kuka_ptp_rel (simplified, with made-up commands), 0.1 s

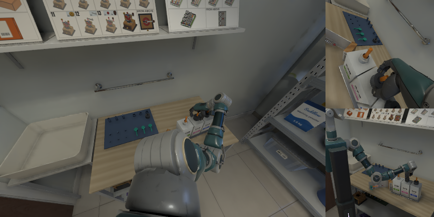R joints -33 17 115 81 61 -99 -70, -130 -615 183, -1 1 -100, 87 -49 -1, 48, tips 15 15 124, 23 79 125, 6 78 125, -10 40 66, -21 39 60. Torso joints 815. Base. Head -84 45. Camera 56 -86 779, 7 -70 -71, -99 -10 0

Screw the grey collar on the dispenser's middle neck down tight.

PTP_REL {A1 -4.30, A2 2.73, A3 -4.20, A4 -5.71, A5 4.98, A6 -2.33, A7 -9.82}
GRIP(48.0)
